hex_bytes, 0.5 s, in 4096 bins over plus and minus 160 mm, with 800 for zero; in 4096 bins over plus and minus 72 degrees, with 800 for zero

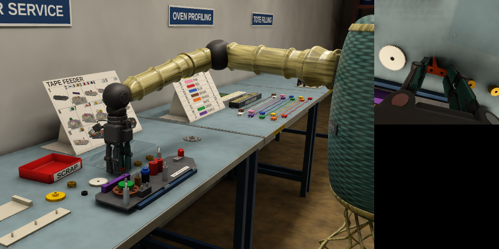R -215 461 1206, 1 100 0, 49 0 87, 43. Base. Camera 488, 0 25 97, 100 -2 0

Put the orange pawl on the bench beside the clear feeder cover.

8027FE869800800800B3D800800800
